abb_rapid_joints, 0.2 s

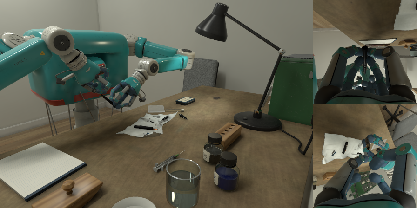R joints 52 54 -28 130 97 -80 -16, 352 -115 148, -4 63 -78, -5 78 63, 6, tips 0 0 123, 19 0 91, 0 20 91, -19 0 91. L joints 73 42 -73 123 -106 34 135, 338 -59 83, -5 -82 -57, 74 35 -57, 11, tips 0 13 121, 12 0 121, 0 -12 121, -12 0 121. Torso joints 310. Camera 930 -500 315, -63 72 -31, 75 66 -1
T_ROB_R: MoveAbsJ [52.3,54.0,-28.2,130.1,97.2,-80.5,-16.1], vmax, fine, tool0;
T_ROB_R: g_MoveTo 6.5;
T_ROB_R: Set_thumb [0.0,-0.1,123.2];
T_ROB_R: Set_index [18.9,0.0,91.4];
T_ROB_R: Set_middle [0.0,19.8,91.3];
T_ROB_R: Set_ring [-19.4,0.0,90.7];
T_ROB_L: MoveAbsJ [72.6,42.4,-73.4,122.6,-106.0,33.6,135.0], vmax, fine, tool0;
T_ROB_L: g_MoveTo 11.0;
T_ROB_L: Set_thumb [0.0,12.6,121.3];
T_ROB_L: Set_index [12.0,0.0,121.0];
T_ROB_L: Set_middle [0.0,-11.7,120.9];
T_ROB_L: Set_ring [-11.9,0.0,121.1];
Set_torso [309.8];

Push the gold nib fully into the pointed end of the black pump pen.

T_ROB_R: MoveAbsJ [54.3,53.5,-28.0,128.9,98.3,-81.3,-15.4], vmax, fine, tool0;
T_ROB_R: g_MoveTo 6.7;
T_ROB_R: Set_thumb [0.0,-0.3,123.4];
T_ROB_R: Set_index [18.9,0.0,91.2];
T_ROB_R: Set_middle [0.0,19.8,91.4];
T_ROB_R: Set_ring [-19.0,0.0,91.3];
T_ROB_L: MoveAbsJ [69.9,43.2,-72.4,122.0,-104.5,28.8,131.2], vmax, fine, tool0;
T_ROB_L: g_MoveTo 0.0;
T_ROB_L: Set_thumb [1.0,-4.9,109.7];
T_ROB_L: Set_index [-9.1,0.0,107.0];
T_ROB_L: Set_middle [4.0,9.3,105.9];
T_ROB_L: Set_ring [7.3,0.0,109.6];
